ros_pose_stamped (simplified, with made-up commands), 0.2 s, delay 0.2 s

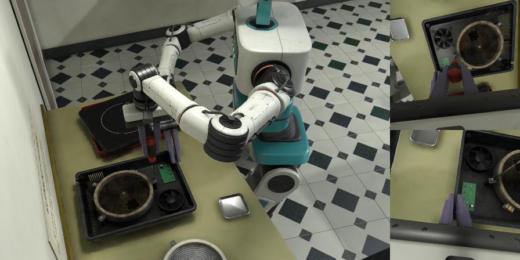R 337 187 56, -18 47 -87, 93 36 0, 8. L 400 284 202, 0 0 -100, 95 31 0, 27. Base. Camera 248 1107 1035, 2 -74 -68, -100 -3 0
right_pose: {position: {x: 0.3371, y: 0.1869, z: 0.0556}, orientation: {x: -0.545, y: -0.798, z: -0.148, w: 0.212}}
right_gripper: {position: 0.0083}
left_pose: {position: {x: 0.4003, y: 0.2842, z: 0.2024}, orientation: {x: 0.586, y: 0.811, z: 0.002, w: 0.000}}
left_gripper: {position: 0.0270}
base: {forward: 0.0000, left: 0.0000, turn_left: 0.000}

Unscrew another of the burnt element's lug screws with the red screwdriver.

right_pose: {position: {x: 0.3347, y: 0.1863, z: 0.0556}, orientation: {x: -0.541, y: -0.801, z: -0.141, w: 0.213}}
right_gripper: {position: 0.0054}
left_pose: {position: {x: 0.4003, y: 0.2843, z: 0.2044}, orientation: {x: 0.596, y: 0.803, z: 0.002, w: 0.000}}
left_gripper: {position: 0.0001}
